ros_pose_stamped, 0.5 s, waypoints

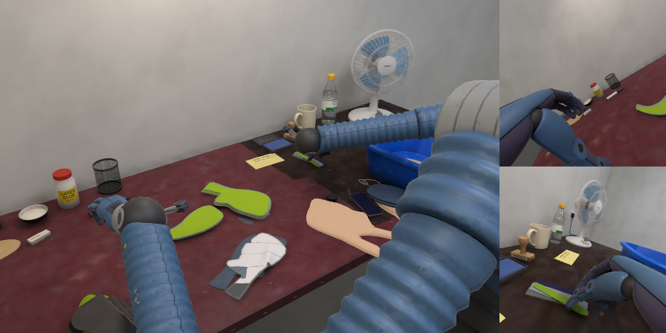R 860 -211 779, 50 -20 -84, 2 -97 25, 7, tips 17 27 144, 15 62 142, 6 35 80, -9 32 71. L 618 571 928, 44 -9 -89, -88 -23 -41, 92, tips 15 12 141, 23 -95 143, 6 -95 142, -10 -96 137. Camera -229 779 1550, 73 -48 -49, -56 -83 -2
right_pose: {position: {x: 0.8597, y: -0.2109, z: 0.7792}, orientation: {x: 0.958, y: 0.041, z: 0.258, w: 0.117}}
right_gripper: {position: 0.0068}
right_thumb: {thumb_x: 0.0173, thumb_y: 0.0268, thumb_z: 0.1443}
right_index: {index_x: 0.0147, index_y: 0.0620, index_z: 0.1424}
right_middle: {middle_x: 0.0062, middle_y: 0.0352, middle_z: 0.0805}
right_ring: {ring_x: -0.0088, ring_y: 0.0317, ring_z: 0.0709}
left_pose: {position: {x: 0.6181, y: 0.5706, z: 0.9280}, orientation: {x: -0.757, y: 0.611, z: -0.205, w: 0.108}}
left_gripper: {position: 0.0919}
left_thumb: {thumb_x: 0.0153, thumb_y: 0.0123, thumb_z: 0.1412}
left_index: {index_x: 0.0227, index_y: -0.0945, index_z: 0.1425}
left_middle: {middle_x: 0.0057, middle_y: -0.0948, middle_z: 0.1422}
left_ring: {ring_x: -0.0103, ring_y: -0.0955, ring_z: 0.1372}

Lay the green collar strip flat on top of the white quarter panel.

right_pose: {position: {x: 0.8551, y: -0.2092, z: 0.7702}, orientation: {x: 0.953, y: 0.050, z: 0.257, w: 0.153}}
right_gripper: {position: 0.0000}
right_thumb: {thumb_x: 0.0160, thumb_y: 0.0267, thumb_z: 0.1424}
right_index: {index_x: 0.0149, index_y: 0.0558, index_z: 0.1417}
right_middle: {middle_x: 0.0058, middle_y: 0.0350, middle_z: 0.0820}
right_ring: {ring_x: -0.0088, ring_y: 0.0318, ring_z: 0.0704}
left_pose: {position: {x: 0.6182, y: 0.5706, z: 0.9279}, orientation: {x: -0.757, y: 0.611, z: -0.205, w: 0.108}}
left_gripper: {position: 0.0920}
left_thumb: {thumb_x: 0.0153, thumb_y: 0.0124, thumb_z: 0.1412}
left_index: {index_x: 0.0227, index_y: -0.0947, index_z: 0.1425}
left_middle: {middle_x: 0.0055, middle_y: -0.0947, middle_z: 0.1422}
